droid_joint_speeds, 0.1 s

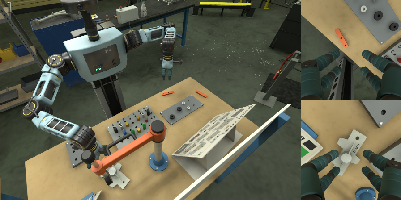R joints 68 42 -65 80 -109 96 74, 551 -258 131, 1 -1 -100, -76 65 -2, 44, tips 19 -30 131, 19 30 131, -19 30 131, -19 -30 131. L joints 128 97 -118 138 -86 99 -2, 316 329 216, 0 0 -100, 71 -70 0, 40, tips 19 28 131, 19 -28 131, -19 -28 131, -19 28 131. Torso joints 761. Base. Camera 939 -170 862, -58 33 -74, 54 84 -5

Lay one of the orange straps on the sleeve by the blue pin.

[-0.20, -0.22, 0.04, -0.36, -0.13, -0.41, 0.67, 0.61, 0.000, 0.000, 0.000, 0.000, 0.000, 0.000, 0.000, 0.000, 0.000, 0.000, 0.000, 0.000, 0.00, 0.00, 0.00, 0.00, 0.00, 0.00, 0.00, 0.64, 0.000, 0.000, 0.000, 0.000, 0.000, 0.000, 0.000, 0.000, 0.000, 0.000, 0.000, 0.000, 0.000, 0.000, 0.000, 0.00]
